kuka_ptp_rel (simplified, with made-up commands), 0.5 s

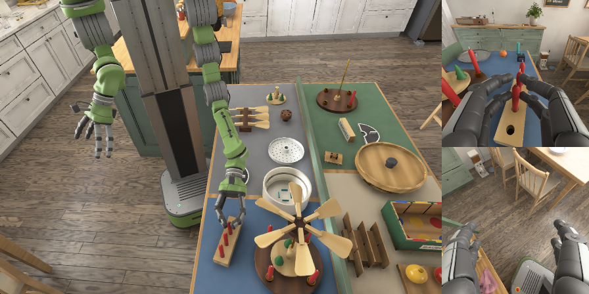R joints -8 -64 93 96 96 132 -86, 391 -300 275, 31 -53 -79, -86 -50 0, 126, tips 18 -74 147, 18 74 147, -18 74 147, -18 -74 147. L joints -4 8 22 55 65 -30 35, 735 64 98, 85 -42 -31, -44 -90 0, 9, tips 18 13 146, 18 -12 147, -18 -13 148, -18 14 147. Torso joints 807. Base. Camera 1105 -25 839, -68 16 -71, 31 95 -8

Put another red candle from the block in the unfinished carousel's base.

L: GRIP(0.4)
L: SET_thumb({thumb_x 0.0, thumb_y -5.1, thumb_z 0.0})
L: SET_index({index_x 0.0, index_y 5.3, index_z 0.1})
L: SET_middle({middle_x 0.0, middle_y -1.9, middle_z -0.4})
L: SET_ring({ring_x 0.0, ring_y 1.5, ring_z 0.1})
